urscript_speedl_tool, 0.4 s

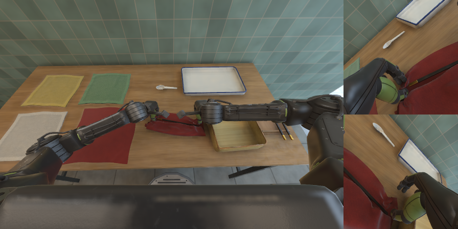R 134 537 334, 10 99 2, -1 -2 100, 50, tips 15 14 124, 24 79 126, 7 79 126, -10 40 66, -22 38 59. L -89 570 356, 6 100 1, -13 2 -99, 14, tips 15 -29 125, 24 -58 125, 6 -59 125, -10 -40 66, -21 -39 60. Base. Head 0 57. Camera 585, 0 84 54, 100 0 0

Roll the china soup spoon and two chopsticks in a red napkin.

speedl(in_tool([0.000, 0.000, 0.000, 0.00, 0.00, 0.00]), a=5) # right
rq_move(121) # right
set_thumb([0.000, 0.000, 0.000]) # right
set_index([0.000, 0.000, 0.000]) # right
set_middle([0.000, 0.000, 0.000]) # right
set_ring([0.000, 0.000, 0.000]) # right
set_little([0.000, 0.000, 0.000]) # right
speedl(in_tool([0.000, 0.001, 0.003, 0.00, 0.00, 0.00]), a=5) # left
rq_move(254) # left
set_thumb([0.000, -0.011, 0.002]) # left
set_index([0.000, 0.015, 0.001]) # left
set_middle([0.000, 0.013, 0.000]) # left
set_ring([0.000, 0.000, 0.000]) # left
set_little([0.000, 0.000, 0.000]) # left
set_base([0.000, 0.000, 0.000])
set_head([0.00, 0.00])
